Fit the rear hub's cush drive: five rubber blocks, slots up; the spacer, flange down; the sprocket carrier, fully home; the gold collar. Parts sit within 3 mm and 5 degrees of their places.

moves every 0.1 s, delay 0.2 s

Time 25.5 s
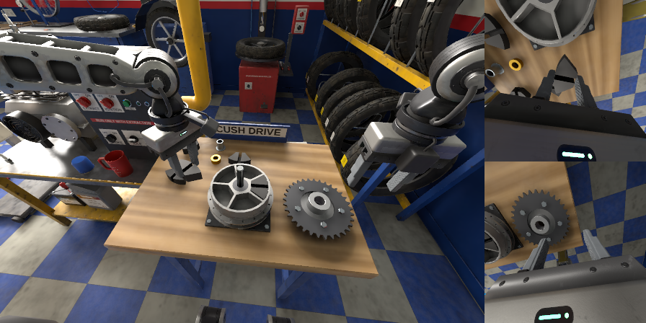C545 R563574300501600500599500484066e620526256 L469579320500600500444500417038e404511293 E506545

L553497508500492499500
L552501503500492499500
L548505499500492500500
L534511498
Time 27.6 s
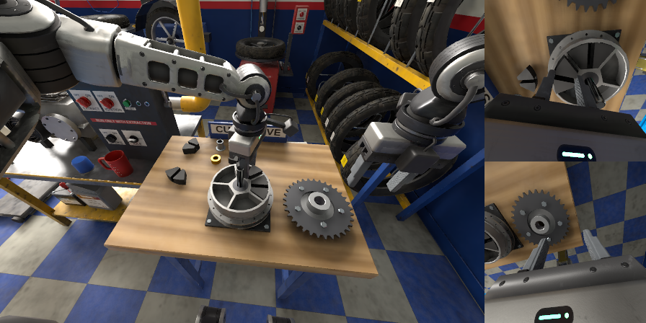C545 R563574300500600500599500484066e620526256 L502589323500600500461500408038e434514305 E506545

hold
hold
hold
L500500500500500500510
L500500500500500500507
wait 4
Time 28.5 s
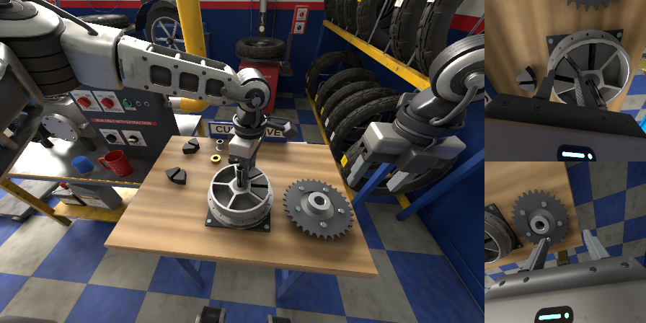C545 R563574300500600500599500484066e620526256 L502590323500600500461500408038e434515306 E506545

hold
hold
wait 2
L500492502
L499485505500498500500
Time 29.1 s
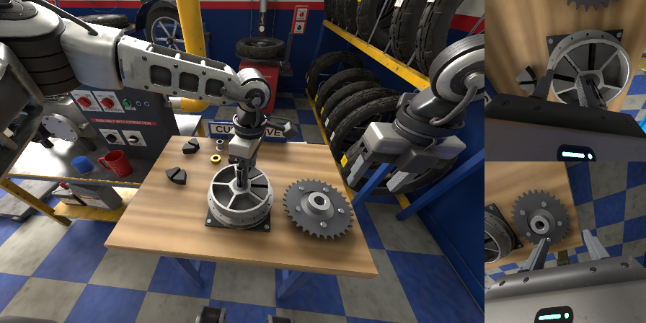C545 R563574300500600500599500484066e620526256 L502590323500600500461500408045e434515306 E506545

L496487519500494500500
L493495533500490500500
L491503542500487500500e506506502
L491510543500487500515e509510503
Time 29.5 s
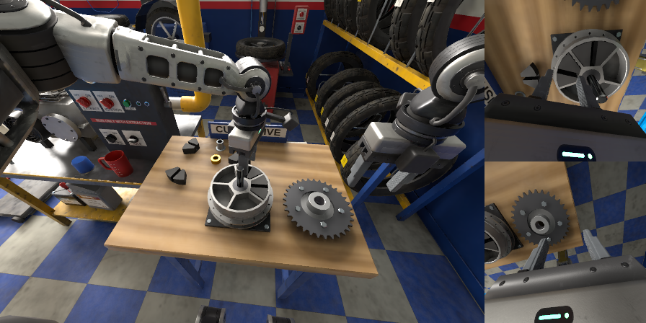C545 R563574300500600500599500484066e620526256 L501585329500600500466500406045e434514306 E506545

L492519538500488500500e511515504
L493525531500490501500
L495524521500494501500
L497518512501497500500
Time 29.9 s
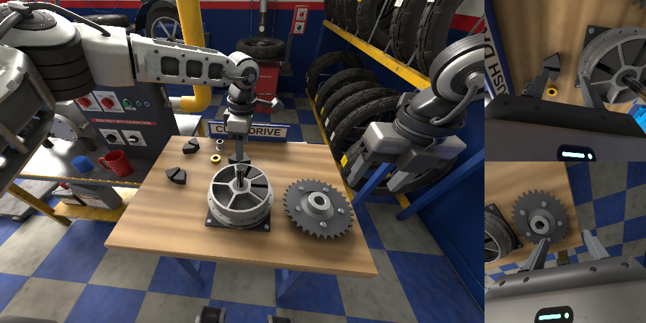C545 R563574300500600500599500484066e620526256 L497591345500600499484499401060e439520307 E506545

L499509505501498500500
hold
hold
L500500500
